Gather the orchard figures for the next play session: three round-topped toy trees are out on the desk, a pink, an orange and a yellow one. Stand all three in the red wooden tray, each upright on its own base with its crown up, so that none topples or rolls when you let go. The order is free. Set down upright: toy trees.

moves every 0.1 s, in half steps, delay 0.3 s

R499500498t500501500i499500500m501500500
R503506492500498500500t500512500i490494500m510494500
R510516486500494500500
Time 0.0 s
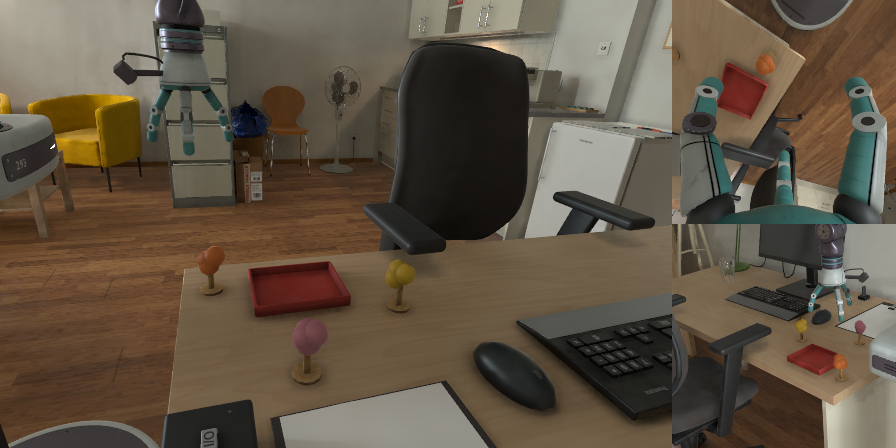C522 R446529409500600500473500596119t500431623i559534623m441534623e407433393

R518530474500488500500t500511499i491495499m509495499
R525544465500482500500t500507499i491495499m509495499
R526544462500480500500t500506500i490494500m510494500
R521534471500484500500t500505500i490494500m510494500
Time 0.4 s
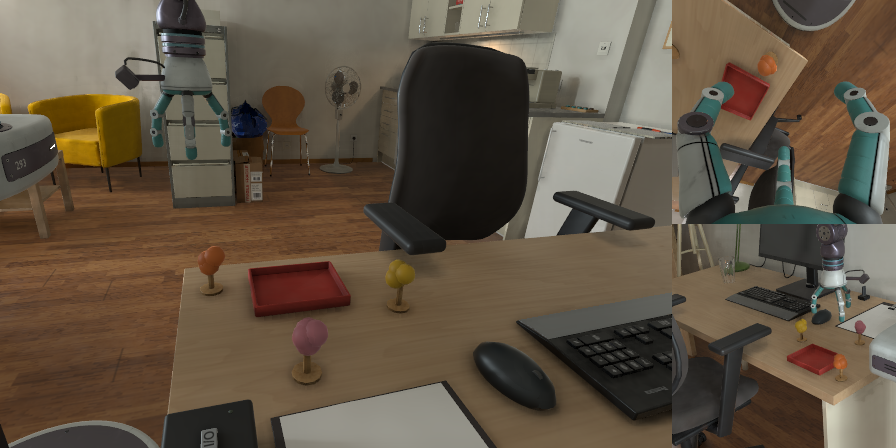C522 R447532407500600500470500595102t500442624i550529624m450529624e408434393

R512520481500490500500t500505500i495497500m505497500
Rt500506500i496498500m504498500
Rt500501500
Rt500506500i486492498m514492498
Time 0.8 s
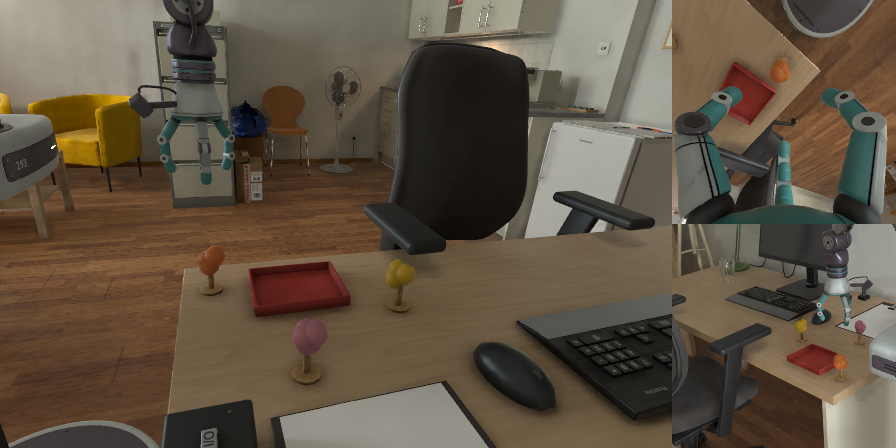C522 R452540401500600500459500591082t500449623i540523623m460523623e416438391

Rt500503500i499500500m501500500
R499500498t500504500i497498500m503498500
R499502498i506503501m494503501
R499510498e500510500
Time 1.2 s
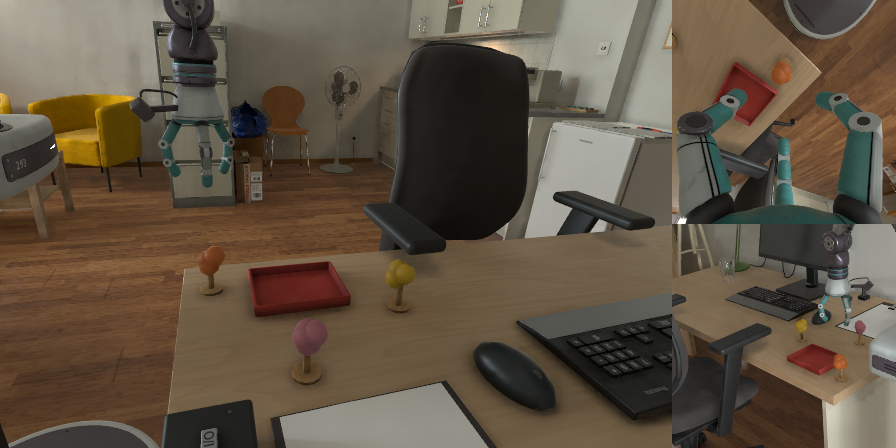C522 R452540400500600500458500591067t500455623i533519623m467519623e417439391

R499524498e500524500
R499540498e500538500
R499552498e504548500
R499554498e505550502
